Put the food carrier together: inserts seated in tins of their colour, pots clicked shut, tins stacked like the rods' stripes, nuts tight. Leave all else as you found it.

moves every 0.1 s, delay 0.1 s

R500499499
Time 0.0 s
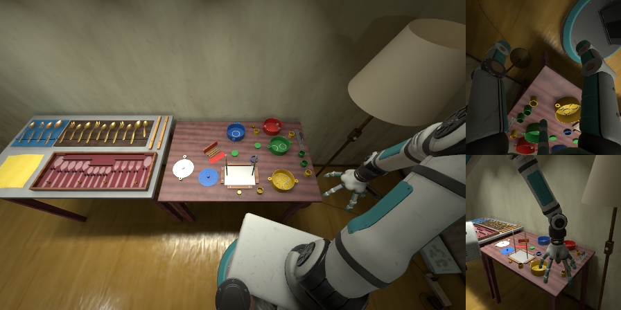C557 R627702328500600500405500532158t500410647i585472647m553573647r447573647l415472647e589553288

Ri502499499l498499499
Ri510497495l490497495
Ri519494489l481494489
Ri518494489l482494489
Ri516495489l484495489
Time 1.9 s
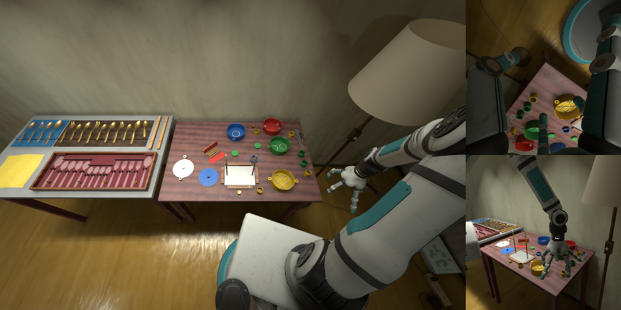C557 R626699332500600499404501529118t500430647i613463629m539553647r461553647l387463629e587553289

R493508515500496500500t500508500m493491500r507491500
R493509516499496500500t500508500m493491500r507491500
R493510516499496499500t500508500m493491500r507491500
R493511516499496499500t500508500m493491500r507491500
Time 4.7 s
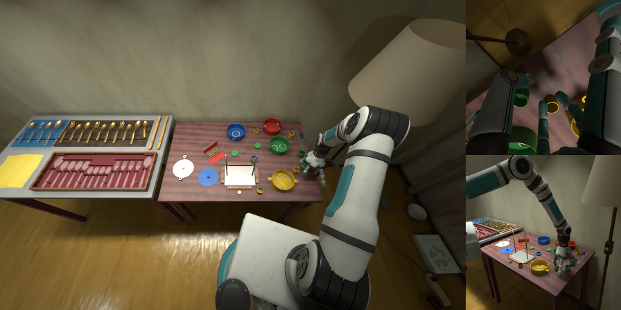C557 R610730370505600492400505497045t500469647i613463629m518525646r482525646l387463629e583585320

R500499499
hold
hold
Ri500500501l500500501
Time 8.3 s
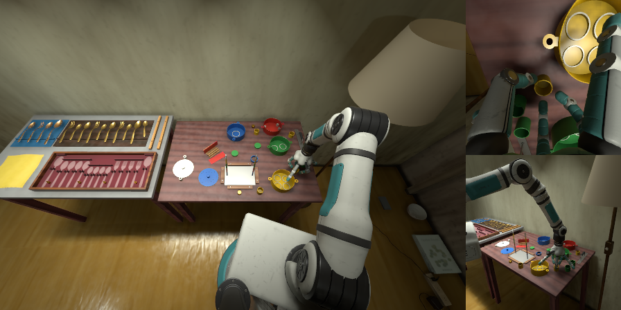C557 R593736376495599491448505585045t500469647i613463629m518525646r482525646l387463629e577591325

hold
hold
hold
R500500499t500504500m498498501r502498501
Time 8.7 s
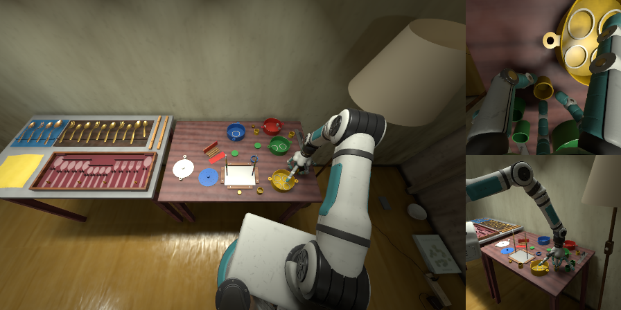C557 R593737375495599491448505585045t500469647i613463629m518525646r482525646l387463629e577591325

Rt500505500m497497501r503497501
Rt500505500m497496500r503496500
Rt500505500m496495500r504495500
Rt500505500m496495500r504495500
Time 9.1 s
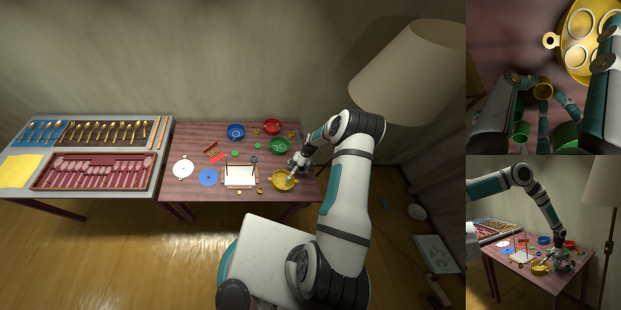C557 R593737375495599491448505585035t500475647i613463629m515521647r485521647l387463629e577591325

Rt500505500m497495500r503495500
Rt500502499i499500500m499498499r501498499l501500500
R501500499t500505497i498501502m497496497r503496497l502501502
Rt500506496i495502505m496495496l505502505
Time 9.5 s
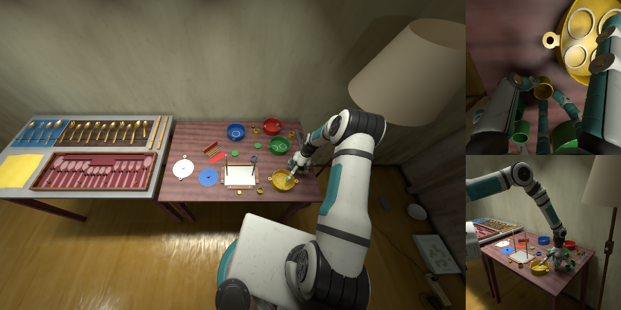C557 R593737376495599491448505585032t500476647i611464631m514519647r486519647l389464631e577591325

R500499499i495502505l506502505
R500494499i494502505m497496498l506502505
R500487499
R499478497
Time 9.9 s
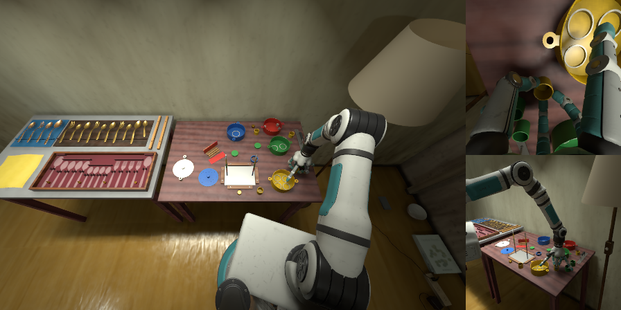C557 R593735375496600491448505585031t500477646i605466636m514519647r486519647l397467638e577589324

R496470495500502500500i497501502l501500500
R488465489499506501500
R478466481498509502500t500505498i497501502
R469478474498513502500i496501502
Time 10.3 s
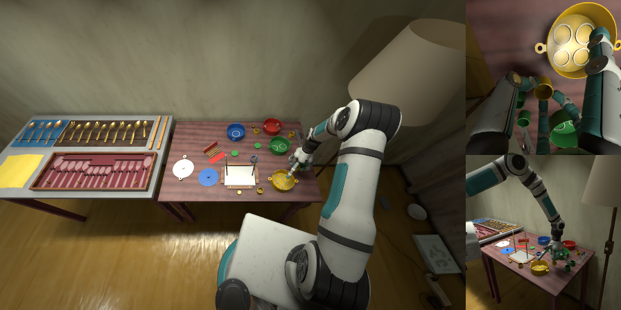C557 R587721371494599490455506589031t500477646i602467638m514519647r486519647l402468641e573576319

R463491470498515502500
R462498468497516503500i496501502
R464500469497516503500i495502503
R470504474497513502500
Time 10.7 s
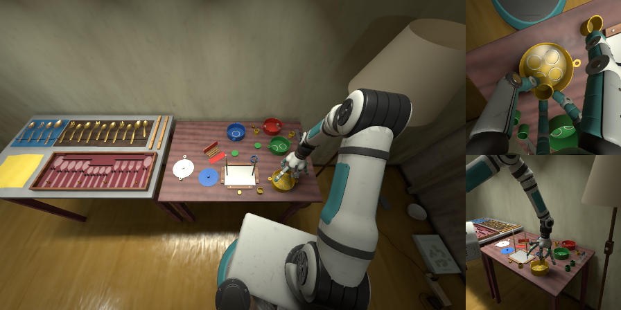C557 R571719358488599489478508597031t500477646i597468641m514519647r486519647l403468642e567568315

R477508480497509502500
R488510489499505501500
R496509495500502501500
R500505498
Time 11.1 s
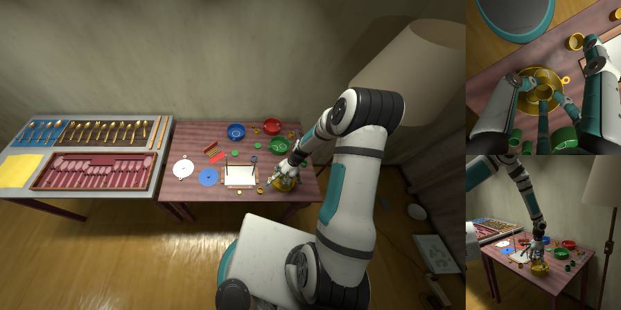C557 R564723352486598488487510599031t500477646i594470643m514519647r486519647l403468642e565569317

hold
hold
R500499499
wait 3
R501503499
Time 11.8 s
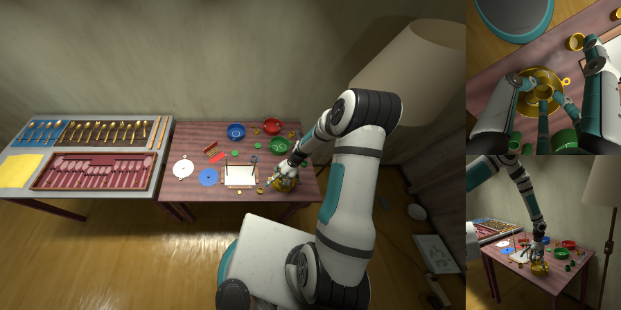C557 R564724352485598488486510599031t500477646i594470643m514519647r486519647l403468642e565570317

R501508498
R500515498
R500520498501500499500
R501519499
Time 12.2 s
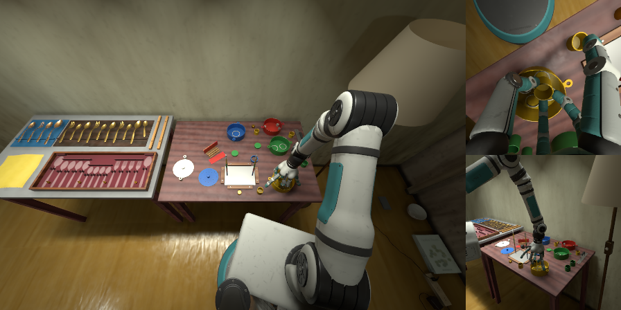C557 R564729352485598488486510599031t500477646i594470643m514519647r486519647l403468642e565575320

R501515499500500500500
R500511499
R500507499
R500503499
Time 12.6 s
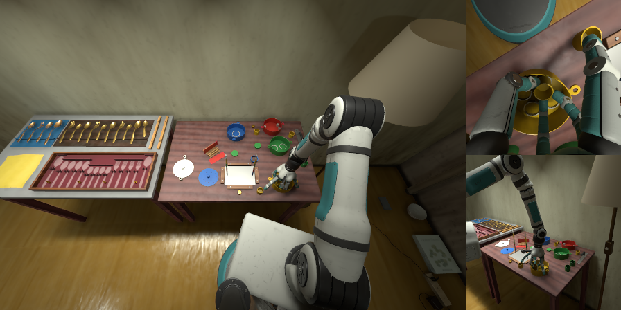C557 R564736352486598488486510599031t500477646i594470643m514519647r486519647l403468642e566579323

R501500499
hold
hold
hold
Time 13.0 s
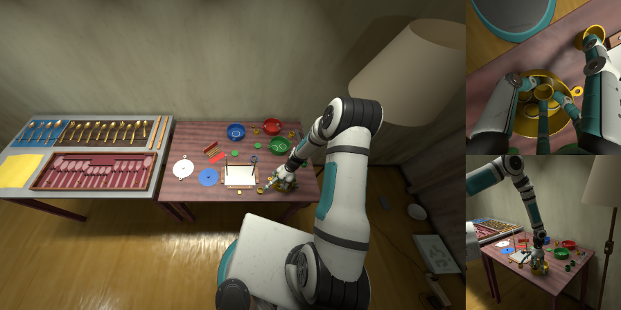C557 R564736352486598488486510599031t500477646i594470643m514519647r486519647l403468642e566579323

R500500499t500503499m498498499r502498499l498499498
Rt500501500m500499500r500499500l499500500
Rt500499500m500501500r500501500
Rm501501500r499501500l499500499
R501494499t500499500r499501500
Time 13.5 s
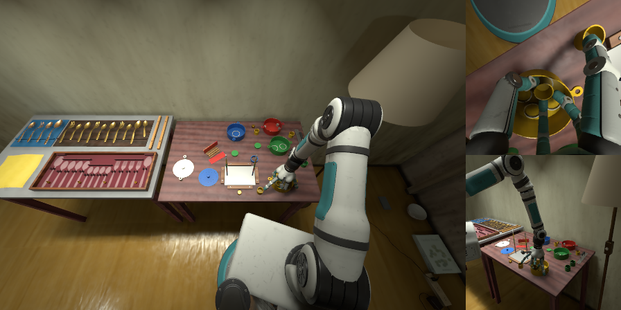C557 R564736352486598488486510599034t500475647i594470643m515520647r486520647l403468642e566580323

R500487499t500498500i501500499m501501500r499502500
R499478498m501502500r499502500l498499499
R494473496500501498500i505498497l496499498
R477479491501502494500i510496494l491497494
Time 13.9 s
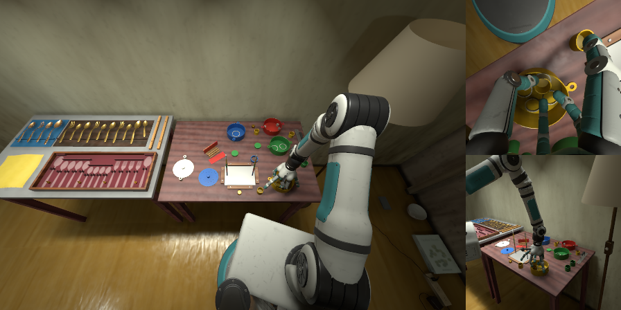C557 R563728351487598488487510599038t500473647i595469642m516522647r484522647l401468640e564572319

R460490486502503491500i511496492l490497492
R455497484503504490500i512496491
R458500485503504490500i509497492l495499496
R464503487502504491500i507498495l496499497
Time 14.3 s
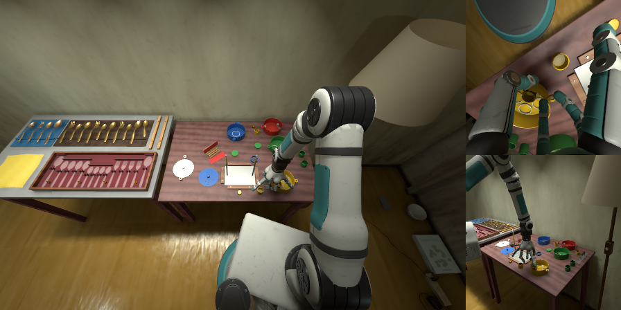C557 R545726345502600493494507600038t500473647i609465633m516522647r484522647l394465635e546567316

R470508489502504493500i504499497l496499497
R481511492502503496500m500499500
R493511496l496498496
R500508498
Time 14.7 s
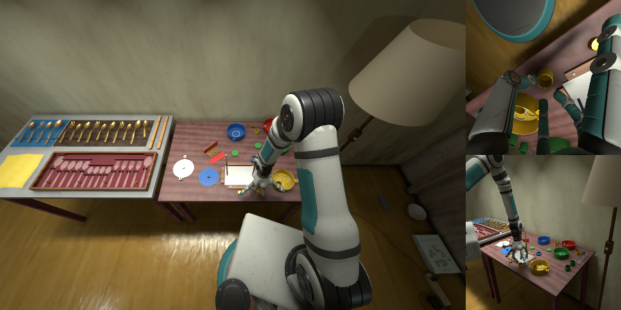C557 R536730342509599495498505600038t500473647i613463629m516522647r484522647l391465633e537570317

hold
Rl497499497
hold
hold
R501502499t500498500m501501500r499501500l497499497
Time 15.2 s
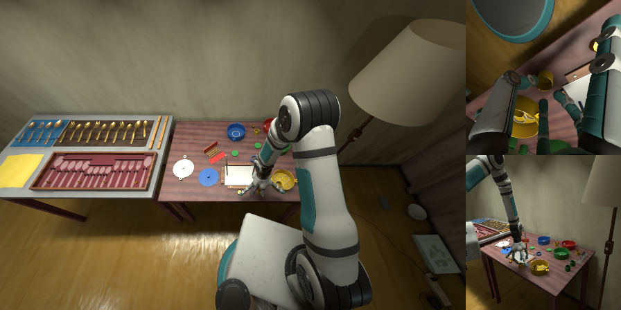C557 R536731342508600495498505600038t500473647i613464629m516522647r484522647l389464631e537571318

R501505499t500496500m502503500r498503500
R501509499
R501511499
R501510499
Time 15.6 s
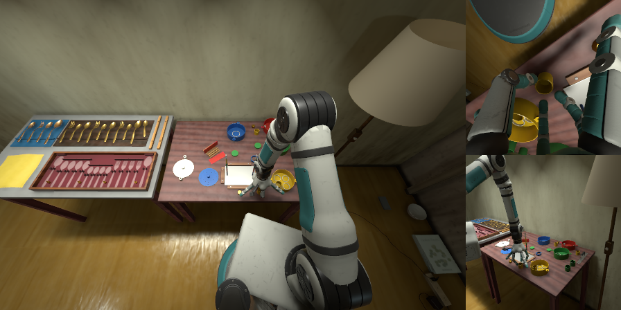C557 R536735342508600495498505600045t500470647i613464629m518524647r482525647l388463630e536574320

R500506499
R500502499
hold
hold
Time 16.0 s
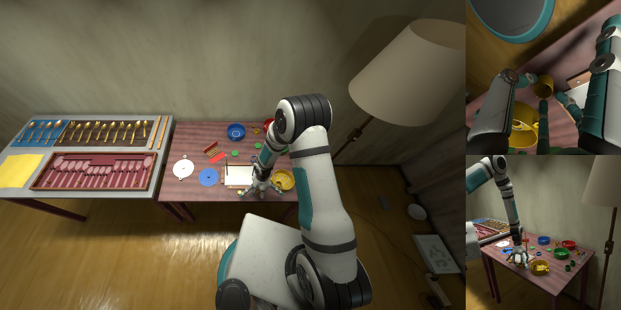C557 R536737342508600495498505600045t500469647i613464629m518524647r482525647l388463630e536576321

R501500499t500502500m498498500r501498500l499500499
Rt500505500m496495500r503495500
Rt500505500
Rt500505500m496495500r504495500
Rt500505500m496495499r504495499
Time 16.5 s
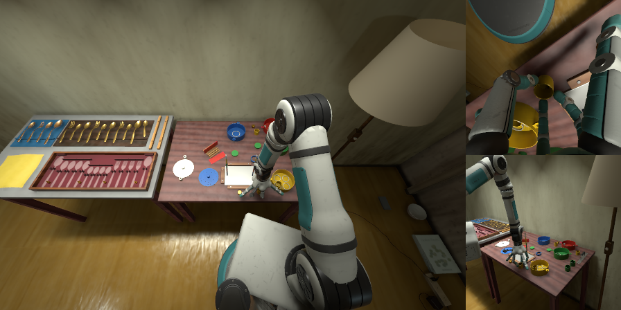C557 R536737342508600495498505600036t500474647i613464629m515520647r485521647l389464631e536576321

Rt500503500m498497499r504495499
Rt500500499m499499499r502497499
Rt500505498m497496498
Rt500508496i496501503m496494497r503496497l502501501
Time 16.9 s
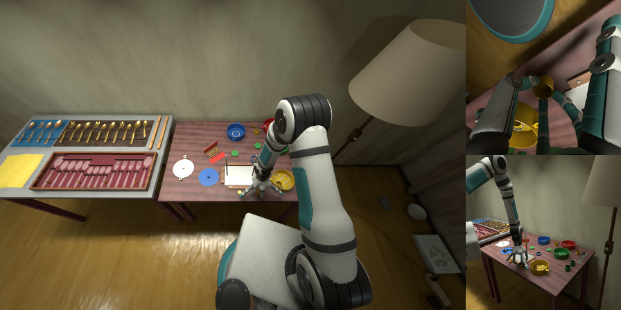C557 R536737342508600495498505600032t500474647i613464629m514519647r487518647l390464631e536576321

R500499499t500507498i494502505r502497498l504501503
R500494499i494502505r503497498l504501504
R501488499i494502505l502501502
R505480500500501500500t500506497i494502505
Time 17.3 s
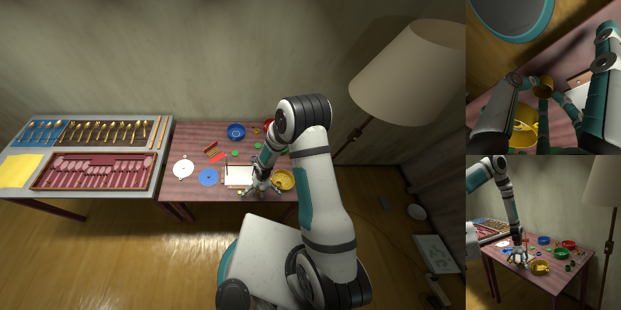C557 R536736342508600495498505600031t500476647i607465634m514519647r487518647l396466637e537574320

R512473501499502499500i494502505
R523470504499505499500
R533470507498508499500i498500501r503496498l501500501
R542478509498510498500i501500499l502500501
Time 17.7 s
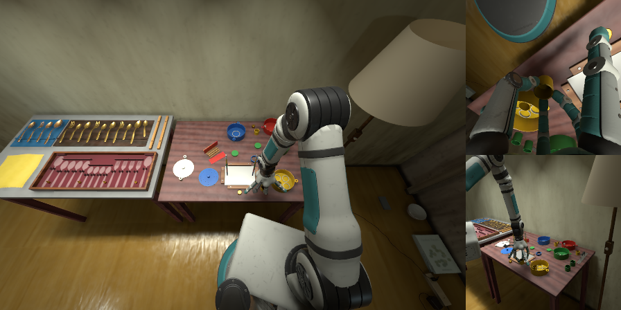C557 R544724344509599493504506600031t500476647i601467639m514519647r487518647l395466637e544565314

R547488510498511497500
R548495510498511497500l501500501
R546499510498510497500l504501502
R539503508498509497500
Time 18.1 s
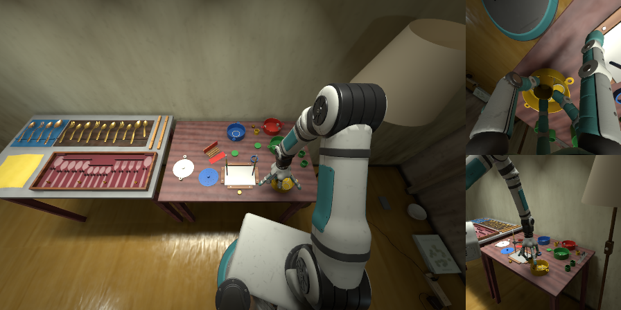C557 R564720349511599488520509597031t500476647i599468641m514519647r487518647l397466638e556565315

R530506506499507498500
R517508503500504498500i503499498l504502503
R507508500l505502503
R501505500
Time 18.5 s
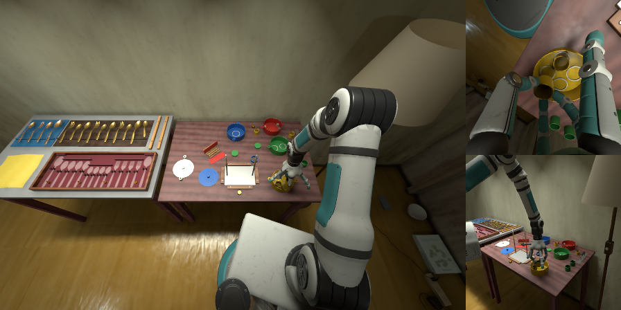C557 R575723351512598485529510595031t500476647i599468641m514519647r487518647l403468641e561569317

R500501499
hold
hold
hold
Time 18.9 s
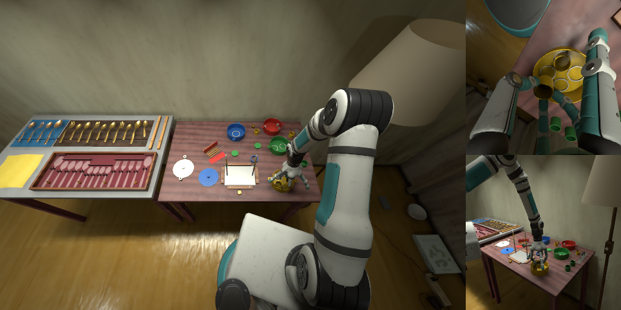C557 R575724351513598486529510595031t500476647i601467639m514519647r487518647l407470643e561570318

R501503499
R501508499500500501500
R501515498501500502500
R501520498
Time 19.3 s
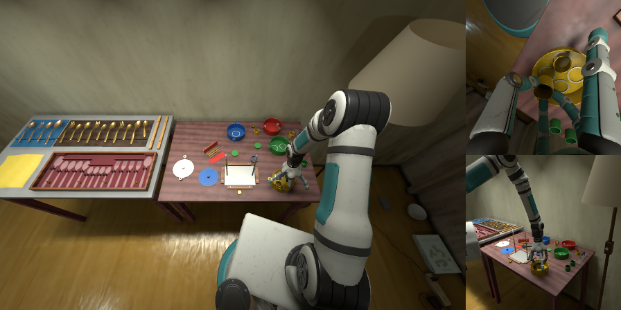C557 R575728351511598486529510595031t500476647i601467639m514519647r487518647l407470643e562573320

R501519499
R501515499
R500511498
R500507499
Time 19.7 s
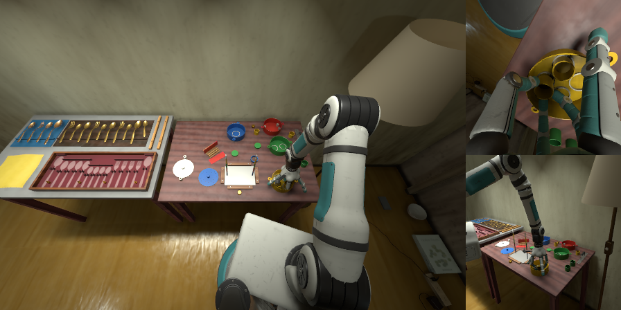C557 R575735351511598486529510595031t500476647i601467639m514519647r487518647l407470643e563578323

R501503499
R501500499
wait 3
Rt500503499m498497499r501498499
R500500499t500499500m500499500r500499500
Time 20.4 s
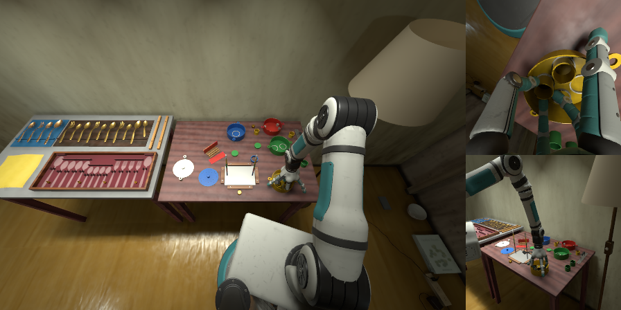C557 R575736351511598486529510595031t500476647i601467639m514519647r487518647l407470643e563579323

Rm500501500r500501500
R501499499m501501500r500501500
R501494499t500499500r499501500
R501487499m501501500r499501500
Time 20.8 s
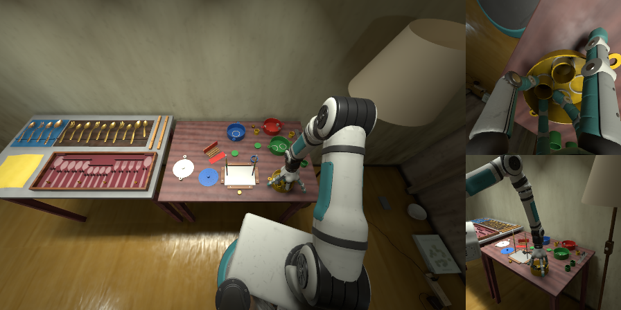C557 R575736351511598486529510595034t500474647i601467639m514520648r486519647l407470643e563579323

R502478500501501501500t500497500m501502500r498502500
R505473502501501503500t500498500i502499498m502502500r498503500l496499498
R513478511504502508500t500499499i506498495m501502499l489496493
R523488521507502512500i505498496m501501499l487496491
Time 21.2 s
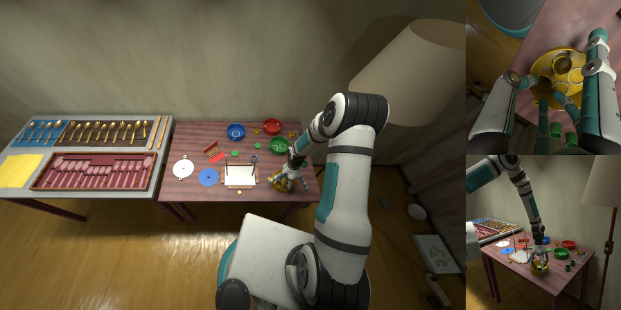C557 R577727353507599488530509595038t500472647i601467639m516522648r485521647l405469642e566571318

R532495529506502512500t500501500i511496491l488496491
R535499533504502509500l490497492
R536499536503501505500m500499500
R536499537502500502500l496499496
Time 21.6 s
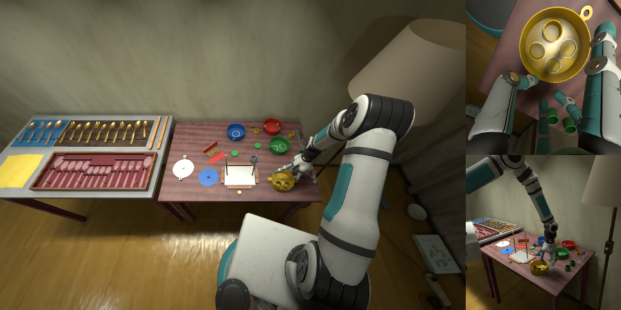C557 R590725367491600496532507595039t500473647i610464632m516523647r484522647l391464632e578577318

R536500537i503499497l498499498
R535502535
R529507528
R521511520
